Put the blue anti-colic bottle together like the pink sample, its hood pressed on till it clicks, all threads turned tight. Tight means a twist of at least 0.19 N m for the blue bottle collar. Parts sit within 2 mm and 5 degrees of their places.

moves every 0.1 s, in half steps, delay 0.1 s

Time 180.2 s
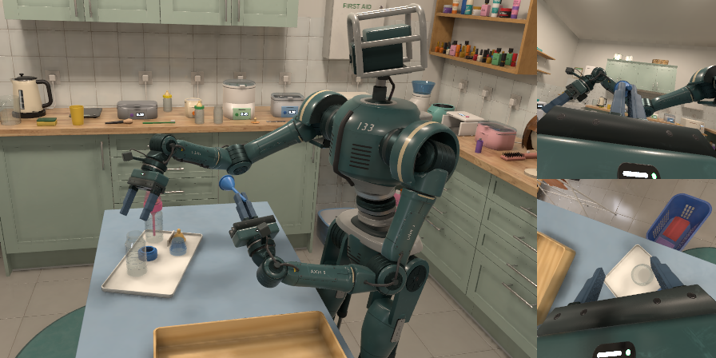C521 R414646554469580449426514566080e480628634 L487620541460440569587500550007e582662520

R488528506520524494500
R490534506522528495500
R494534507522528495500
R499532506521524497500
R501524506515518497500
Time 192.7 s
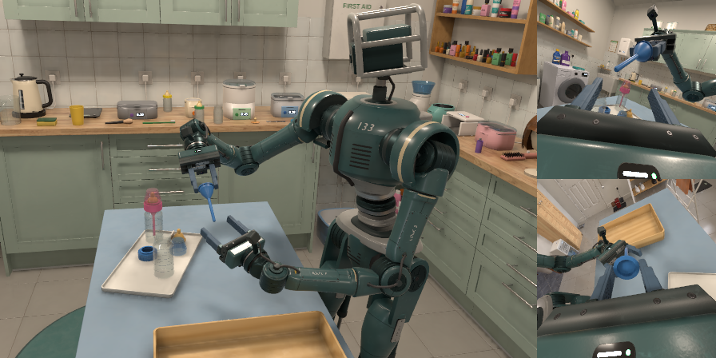C521 R463623556525554420403518482043e485633653 L468645542426474562566493575080e584663519

R463510500533518499500 L441562524481476477500
R465510500534518502500 L441562524481476477500
R465510502534520502500 L441562526481476475500e470492504
R465510502535520500500 L443562526481478475500
R467508503533518499500 L448560523483478478500
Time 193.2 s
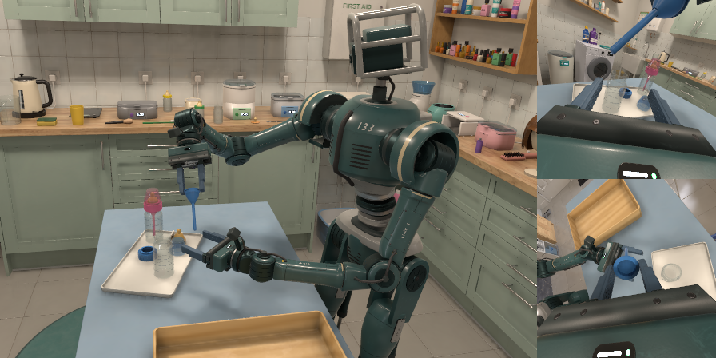C521 R454626556513577437402521505043e478623647 L453661549412501547547495588080e577661520

R467508501533518499500 L452554520484480480500
R467508503533518501500 L462542516487484485500
R467508503534518502500 L473530510490488490500
R466508505535518500500 L485520505494492492500
R468506505535520500500 L494510501
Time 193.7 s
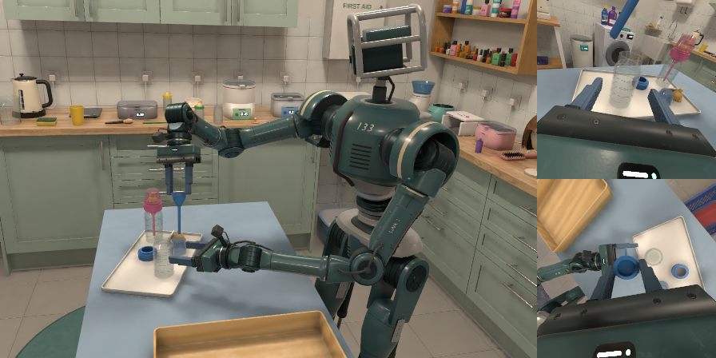C521 R445628557505592462405516527043e474613636 L444671552407516534534500594080e569658524

R469506503534520502500e491452459
R467506503533518501500e491442459
R466504505533518501500e495442458
R470504505531518501500e500450453 Le499498494
R476502505527514500500
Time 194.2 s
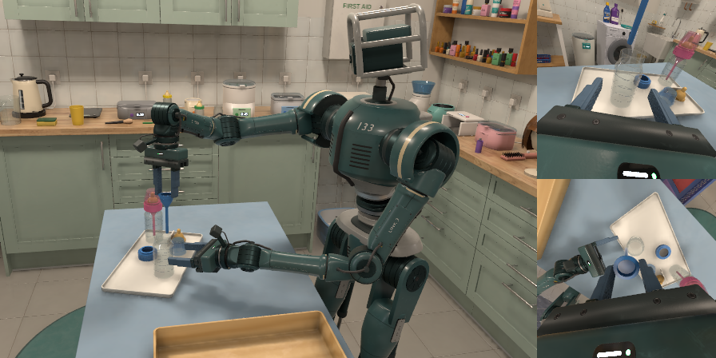C521 R437629558500600491411505546043e472599624 L444672552407517534534500594080e569658524

R483500502518510500500
R491500502510506502500
hold
R498500500500500500500
R498500500
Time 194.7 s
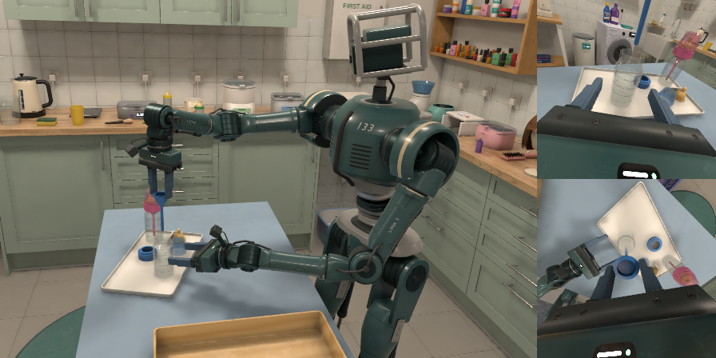C521 R434629558500600500414500551043e473596619 L444671552407517534534500594080e569658524

hold
hold
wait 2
R500512500
R500526500500500502500
R500550500497500503500
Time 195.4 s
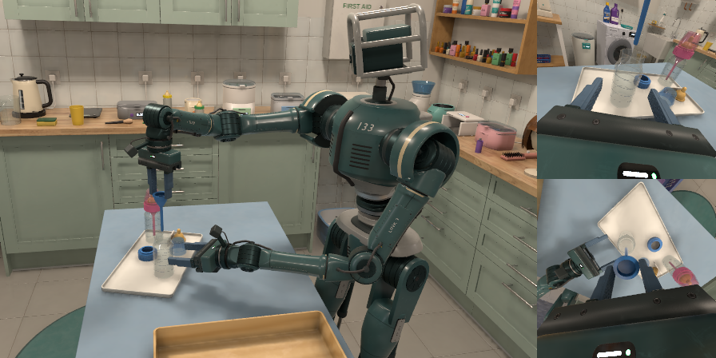C521 R434631558500600500414500550043e473597620 L444671552407517534534500594080e569658524

R500568500497500503500
R500582500
R502584498
R502574498500500502500
R500558500
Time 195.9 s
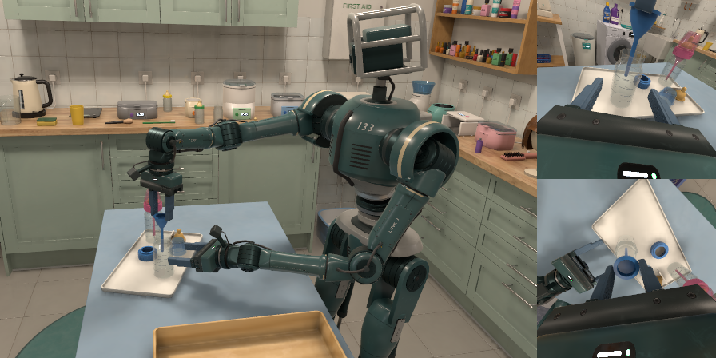C521 R434650558498600498414499550043e474607623 L444672552407517534534500594080e569658524

R500540500
R500528500
R500520500
R500514500
R500508500
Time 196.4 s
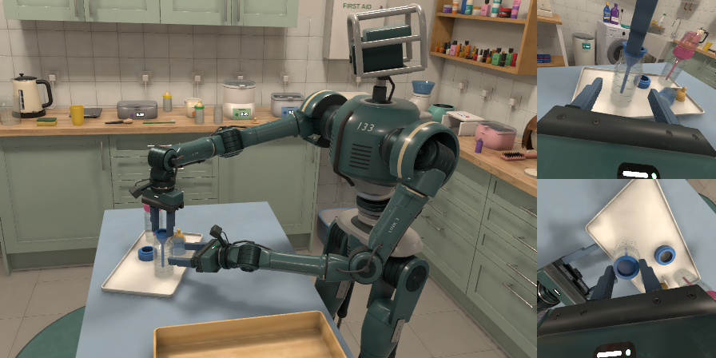C521 R434659558497600498414499551043e474611623 L444671552407517534534500594080e569658524

hold
hold
hold
R500500500500500500513
hold
hold
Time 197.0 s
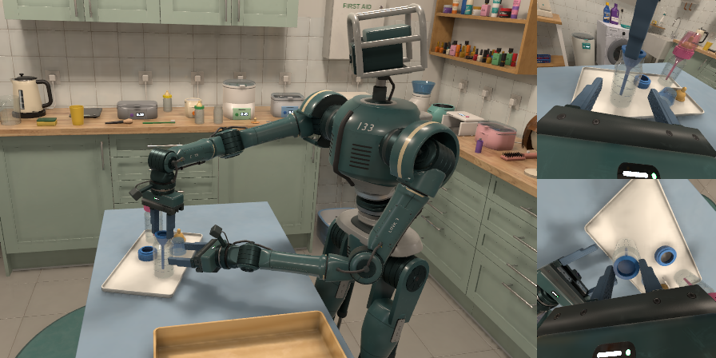C521 R434659558497600498414499551049e474611623 L444671552407517534534500594080e569658524

hold
hold
hold
R500490500498502502500
R498476500497508503500
R498454500494516507500
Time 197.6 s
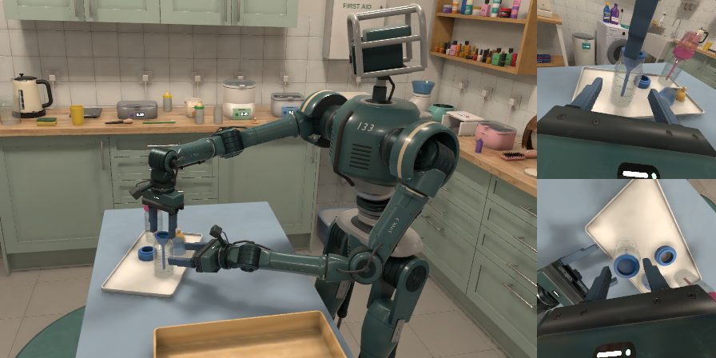C521 R434657558496600497415498553056e474610624 L444671552407517534534500594080e569658524

R498438500492522508472
R499446514491526512500
R501472531491526512500
R504510556489528512500
R504536573489530512500
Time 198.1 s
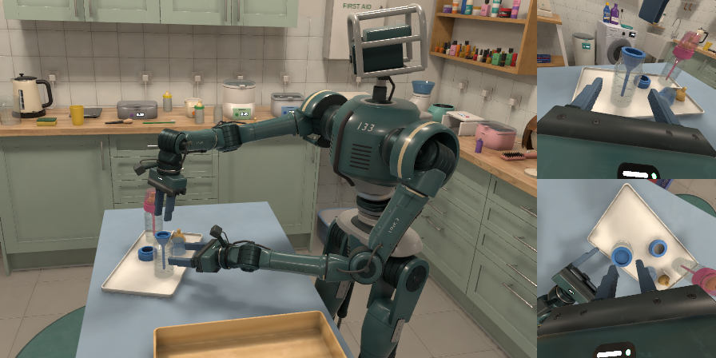C521 R434648564484598491429495571028e473610636 L444671552407517534534500594080e569658524

R506550583489532514500e520544603
R507552586489532514500
R509554588489530514500
R507554588489530514500
R507554588491532514500
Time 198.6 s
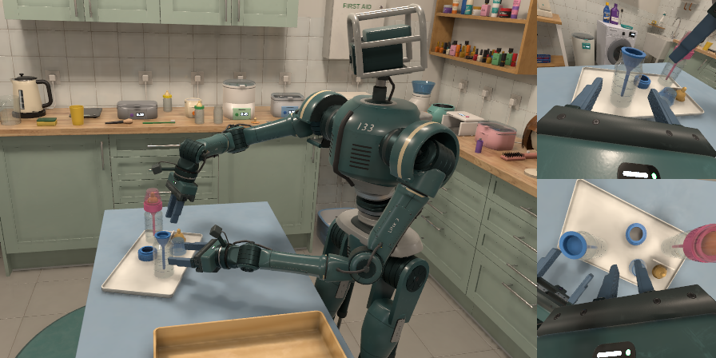C521 R436662586468594488453496588028e480619663 L444671552407517534534500594080e569658524

R507552586491532514500
R508548580491528512500
R506542571491524510500
R505530552492518508500
R503520531495512505500
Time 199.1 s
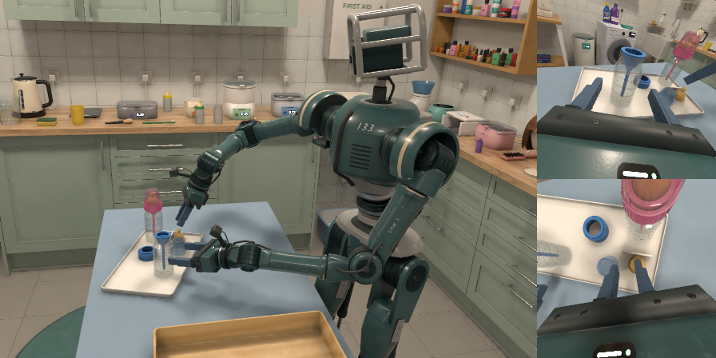C521 R437673606455589489476500597028e490618681 L444671552407517534534500594080e569658524

R501510515
hold
hold
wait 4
R498506502
R493514503
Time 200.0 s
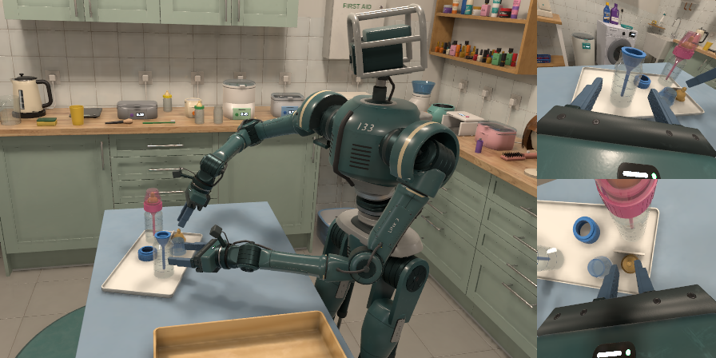C521 R437675607454588489478500598028e491618683 L444671552407517534534500594080e569658524

R493526505
R495532503
R500528502
R500518500500500500481
R500510500
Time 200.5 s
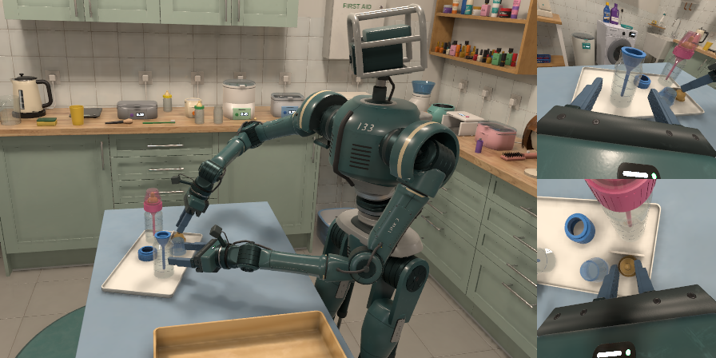C521 R436681608454588490478500598028e491620682 L444672552407517534534500594080e569658524

hold
R500502500
hold
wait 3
R502490500
R506476499
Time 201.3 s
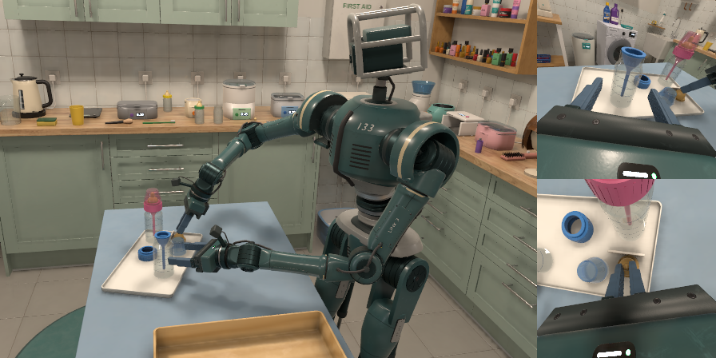C521 R436682608454588490478500598011e491620682 L444671552407517534534500594080e569658524

R511450498
R512434494
R507432477500496500500
R498440454500494500500
R496448429500490500500
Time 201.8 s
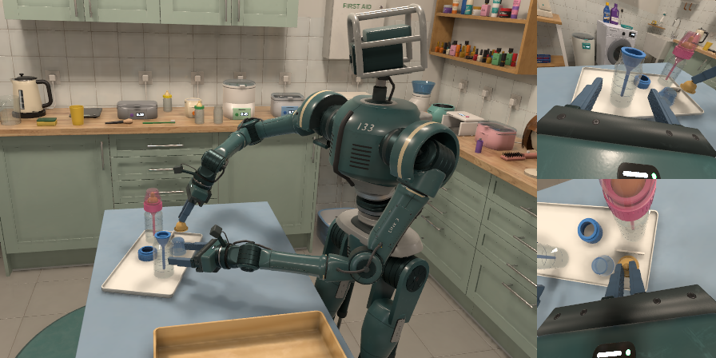C521 R439668605454588489477500597011e489617681 L444671552407517534534500594080e569658524

R493450412500488500500
R493452406500486500500
R491452406500486500500e463500420
R490452408500486500500
R492452408500486500500
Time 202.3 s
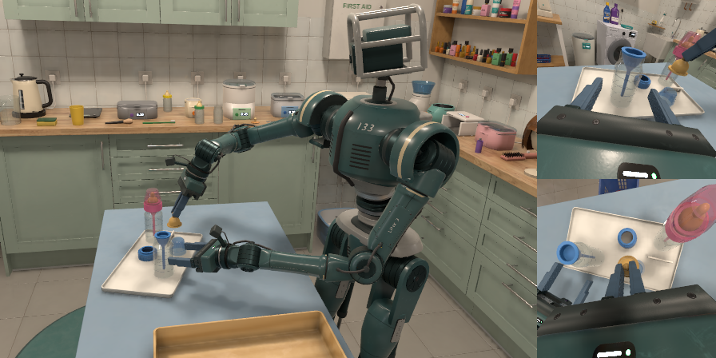C521 R436655582456588484466500594011e479619661 L444671552407517534534500594080e569658524

R494454408500486500500
R493456412500486502500
R494470427500488502500
R496488446500492502500
R496506470500496500500
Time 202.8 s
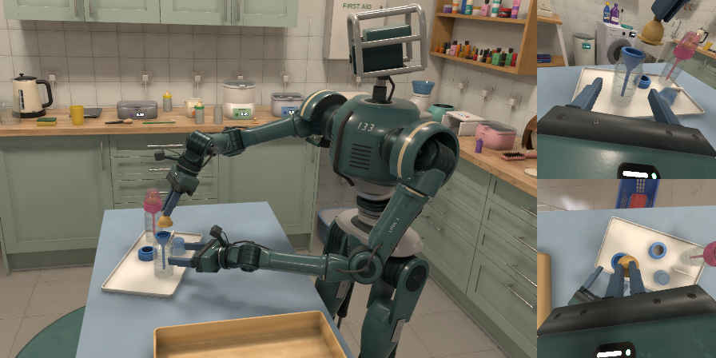C521 R435645561458588479455500589011e475616642 L444671552407517534534500594080e569658524

R498518489
R500516500
hold
hold
hold
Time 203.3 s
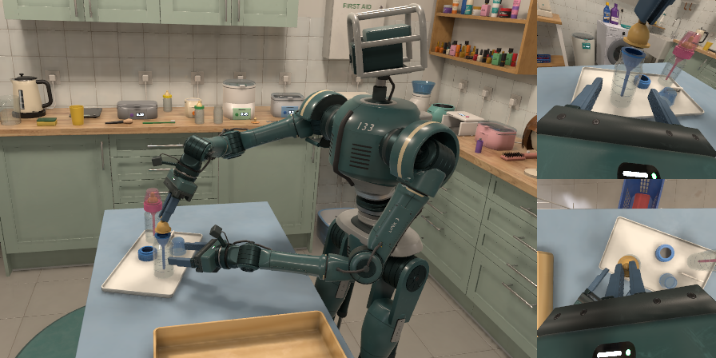C521 R435647558458588478454500589011e475617641 L444671552407517534534500594080e569658524

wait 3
R498506500
R498510500
R498512500
R500512500
R500512500
